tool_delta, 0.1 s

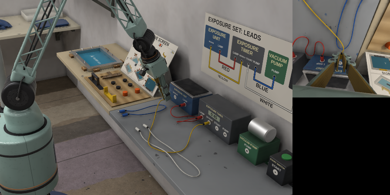R 104 824 1601, 33 93 18, -48 0 88, 11. Base. Camera 886, 0 46 89, 100 0 0

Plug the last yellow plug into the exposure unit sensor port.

R494501504500499500489 B500500500
